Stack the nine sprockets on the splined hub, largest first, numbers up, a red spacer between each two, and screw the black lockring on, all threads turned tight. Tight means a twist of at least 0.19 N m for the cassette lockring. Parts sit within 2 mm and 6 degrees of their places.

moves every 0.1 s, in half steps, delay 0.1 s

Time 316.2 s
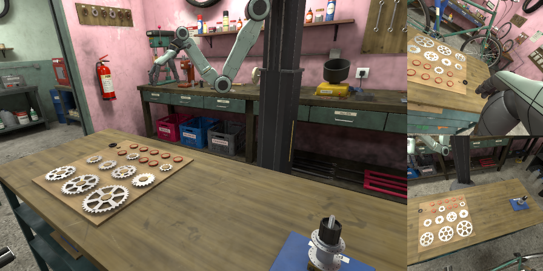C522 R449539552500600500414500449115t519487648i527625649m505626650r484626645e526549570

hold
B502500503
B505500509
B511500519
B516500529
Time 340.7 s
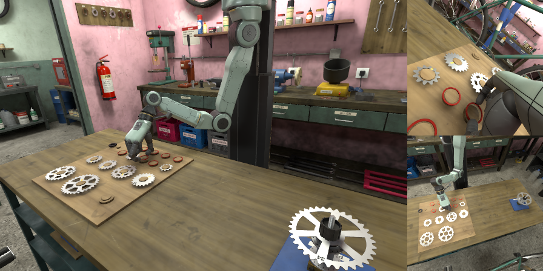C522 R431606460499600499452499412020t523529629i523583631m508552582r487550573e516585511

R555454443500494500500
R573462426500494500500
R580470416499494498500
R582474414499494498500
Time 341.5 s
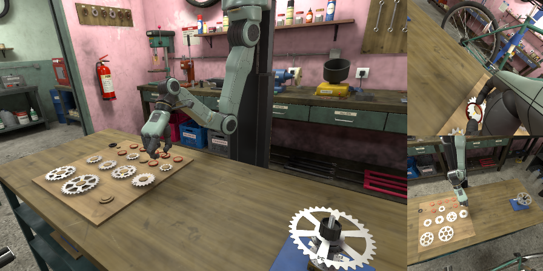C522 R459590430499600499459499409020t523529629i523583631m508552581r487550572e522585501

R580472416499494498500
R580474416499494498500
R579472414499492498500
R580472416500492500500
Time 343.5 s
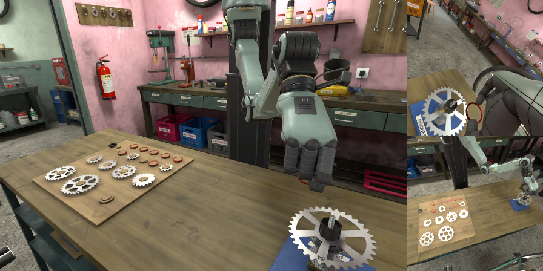C522 R549560336499600499482499402020t523529629i523583631m508552581r487550572e549550439

R519522478
R503518493
hold
hold
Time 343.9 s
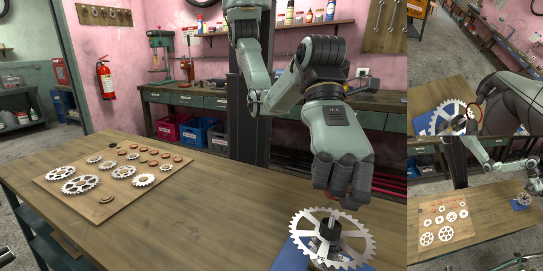C522 R556563329499600499483499401020t523529629i523583631m508552581r487550572e552547436

hold
hold
R499510498e499510498
R500528500e499526498
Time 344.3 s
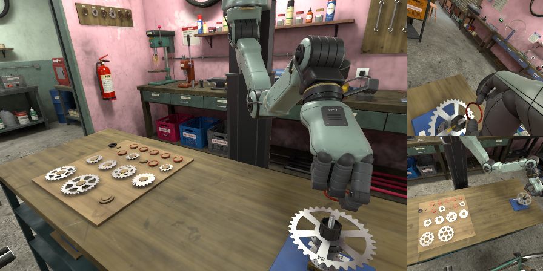C522 R556563329500600498483498401020t523529629i523583631m508552581r487550572e552547436

R500540500e500538500
R500540500e500540500
R498532501e499534498
R498518501e499520498
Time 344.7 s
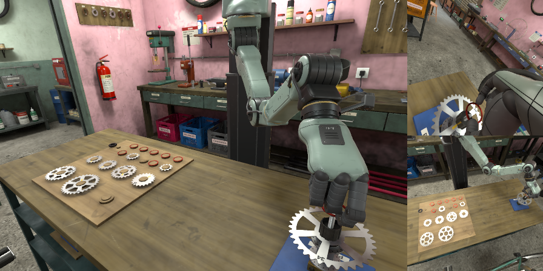C522 R556572329500600498483498401020t523529629i523583631m508552581r487550572e551555436

hold
hold
hold
hold
R500506500502500499500
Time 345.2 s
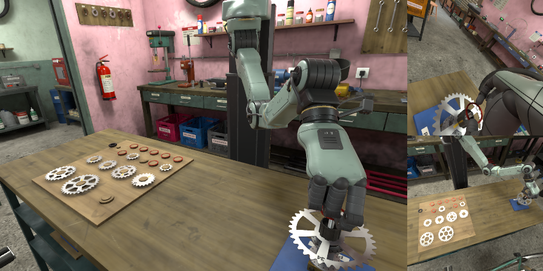C522 R555573329500600498483498401020t523529629i523583631m508552581r487550572e551557436

R502510499506500498500
R501518497509500499500
R501524497511500498500
R499520498508500497500
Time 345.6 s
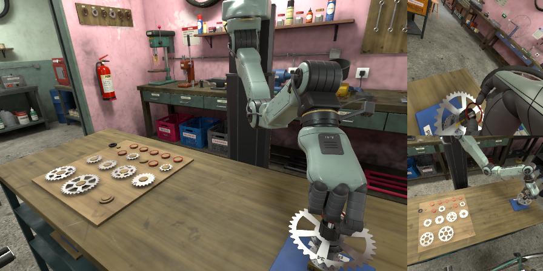C522 R556576329500600502483502401020t523529629i523583631m508552581r487550572e551556435

R499514498504500499500
R500508500502500499500
R501504502
R501502504500500500500
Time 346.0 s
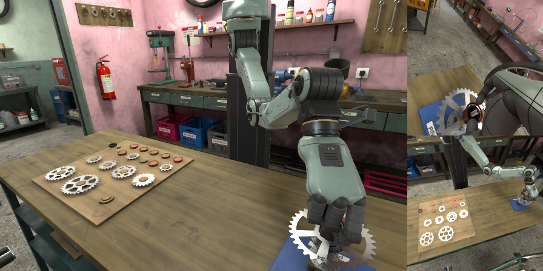C522 R556579329502600507483507402020t523529629i523583631m508552581r487550572e551554434

R499502506
R501502504496500501500
R501502504491500501500
R501502504489500502500t499502499m500501499r500500499
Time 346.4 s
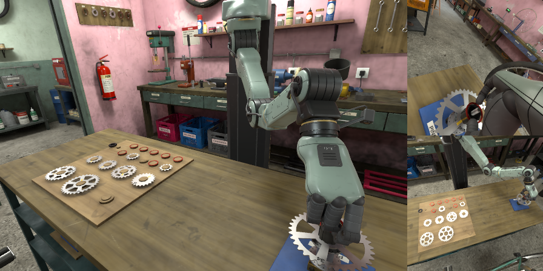C522 R556580329502600505483505402020t523529628i523583631m508552581r487550572e551556435

R501502504489500502500
R501502502t499503499i500493498m500501498r500500498
R500504500i501492497m500500497r500501497
hold
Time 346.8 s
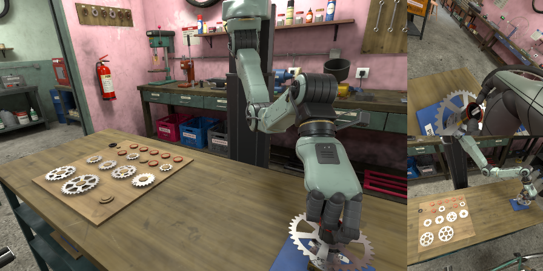C522 R556580329500600499483499401020t522530628i523584631m508553580r487550571e551560438

R500502500
Rt500504499m500501498r500501499
hold
hold
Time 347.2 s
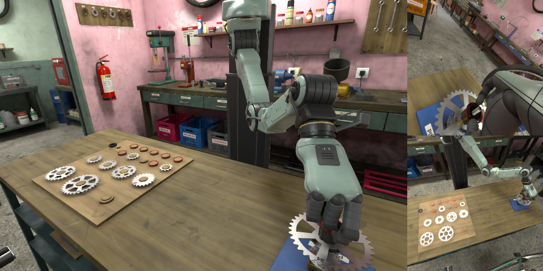C522 R556580329500600499483499401020t522529629i523583631m508554576r487552568e551560438

R500504500
R500508500
R500514500
R500516500
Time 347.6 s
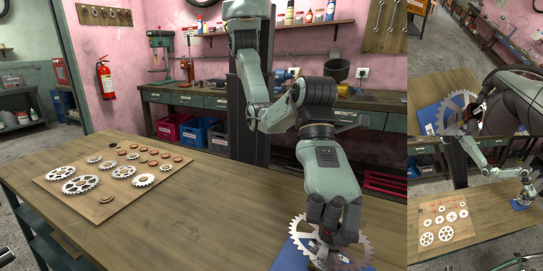C522 R556581329500600499483499401021t522529629i523583631m508554576r487552568e551560439

R500514500
R500510500
hold
hold
